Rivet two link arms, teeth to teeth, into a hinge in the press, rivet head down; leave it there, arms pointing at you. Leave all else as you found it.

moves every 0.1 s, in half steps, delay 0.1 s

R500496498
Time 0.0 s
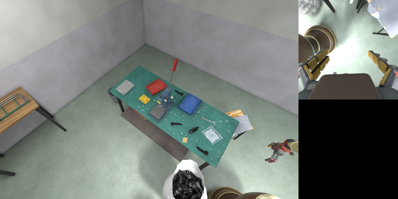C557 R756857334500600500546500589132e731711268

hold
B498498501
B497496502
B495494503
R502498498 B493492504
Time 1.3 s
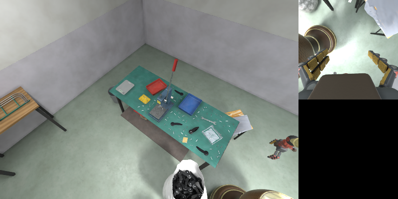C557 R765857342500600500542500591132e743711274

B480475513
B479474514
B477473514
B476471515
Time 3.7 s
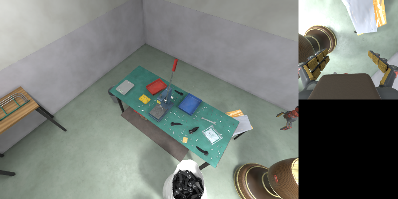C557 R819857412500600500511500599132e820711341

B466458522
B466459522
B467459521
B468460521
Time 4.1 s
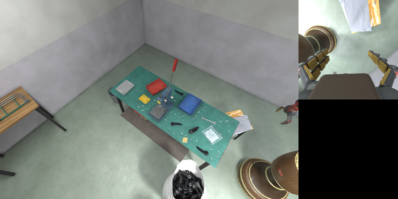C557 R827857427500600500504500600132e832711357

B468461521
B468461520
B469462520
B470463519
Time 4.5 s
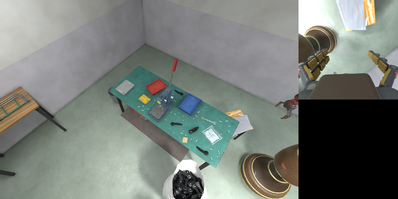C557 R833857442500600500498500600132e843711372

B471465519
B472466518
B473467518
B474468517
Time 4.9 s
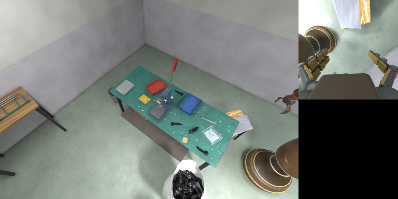C557 R838857457500600500492500600132e852711387

B475469516
B476470515
B477472515
B478474514
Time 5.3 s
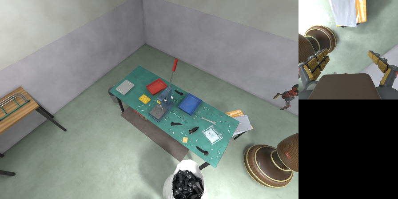C557 R841857469500600500487500599132e858711400

B479476513
B481477512
B483479511
B484481510
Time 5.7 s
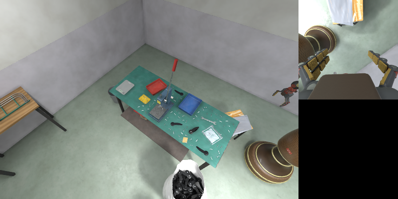C557 R844857479500600500483500599132e864711411

B485482509
B487484509
B488486508
B490488506
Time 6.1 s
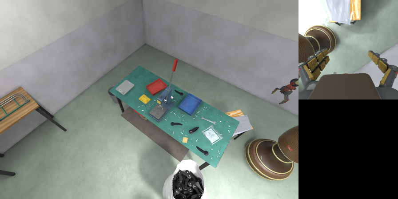C557 R845857487500600500481500598132e867711419

B492490505
B493492504
B494494503
B496496502
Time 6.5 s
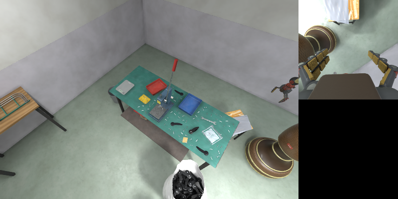C557 R846857491500600500479500598132e869711424

hold
B500499501
B499498502
B497496504
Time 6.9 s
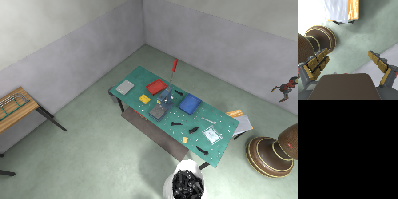C557 R846857492500600500479500598132e870711425

B496493505
B494491507
B493489509
B491487510
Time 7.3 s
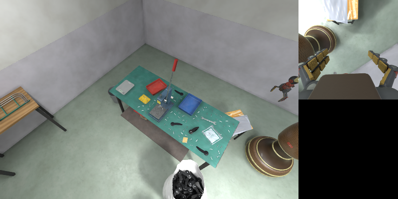C557 R846857495500600500477500597132e870711428

B490485512
B488483514
B487480515
B486478517
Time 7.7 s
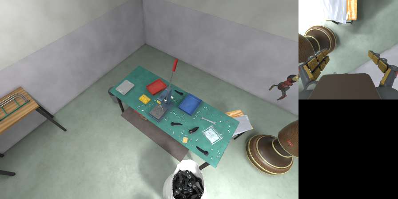C557 R844857500500600500474500596132e871711434

B485476518
B483474520
B482472522
B481471523
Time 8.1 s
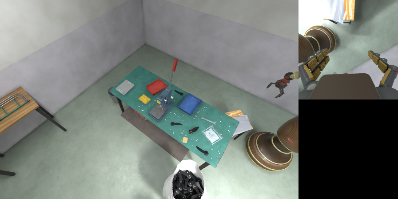C557 R841857508500600500469500595132e871711444

B480469524
B479467525
B478466527
B477465528
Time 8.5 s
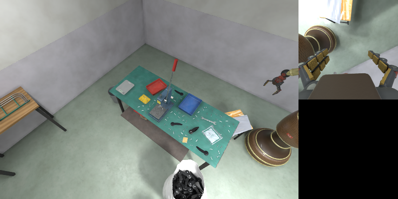C557 R837857518500600500462500592132e872711457

B476463529
B475461529
B474460530
B474460532
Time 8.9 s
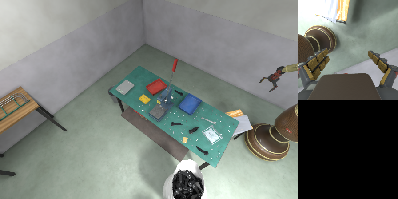C557 R831857531500600500454500589132e871711472

B474459533
B473457533
B473456533
B472456534
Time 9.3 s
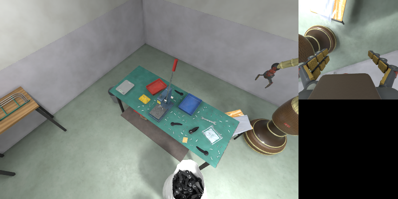C557 R823857543500600500446500584132e868711489

B472456534
B472456534
B472455535
B471455535
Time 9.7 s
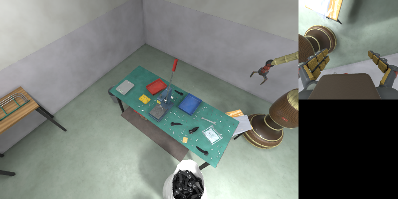C557 R813857557500600500438500578132e864711507

B471455535
B471455535
B472455535
B472455534
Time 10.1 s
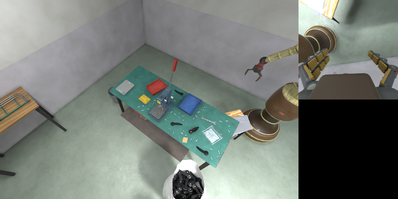C557 R802857569500600500430500571132e857711524

B472456534
B472457534
B473457533
B473458532
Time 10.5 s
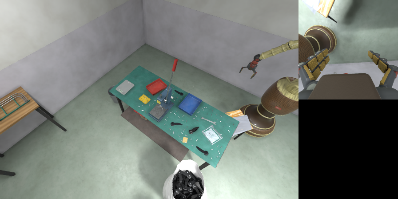C557 R790857579500600500423500564132e849711541

B474459531
B475460531
B475461530
B476462529
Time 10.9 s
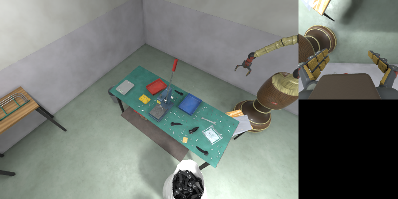C557 R777857588500600500417500556132e840711555

B477464528
B478465527
B478467526
B479468525
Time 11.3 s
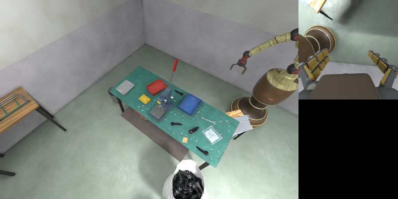C557 R766857595500600500413500549132e831711568

B481470524
B482472522
B483474520
B484476519
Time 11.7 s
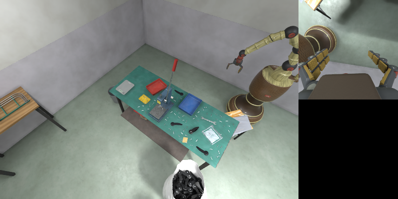C557 R755857600500600500410500543132e823711577

B485477518
B487479516
B488482514
B489484513
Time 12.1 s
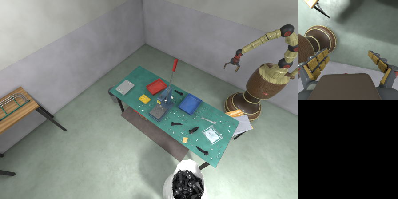C557 R747857603500600500407500538132e816711584

B491486511
B492488509
B494490507
B495493506
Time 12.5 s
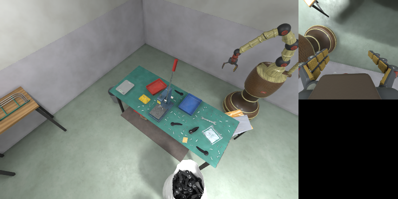C557 R742857605500600500406500535132e812711588

B497495504
hold
B499499501
B499498501
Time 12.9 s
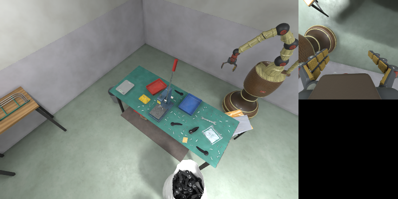C557 R740857605500600500406500533132e810711589

B498497501
B498495500
B497493501
B496490501
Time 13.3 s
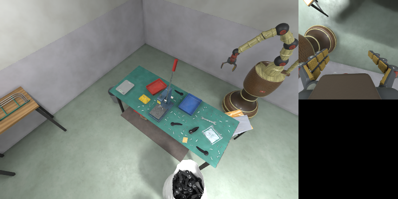C557 R739857606500600500406500533132e808711590

B495488501
B494487502
B493485502
B493483502
